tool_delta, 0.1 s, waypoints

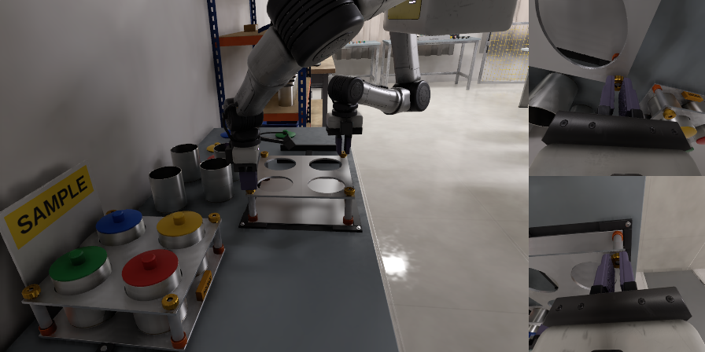R 212 360 938, 0 100 0, 100 0 -4, 12. L -57 360 738, 0 100 0, -5 0 -100, 11. Base. Camera 471, -2 42 91, 100 5 0

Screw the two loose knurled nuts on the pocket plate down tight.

R500502515500500518499 L504503514500500518501 B500500500
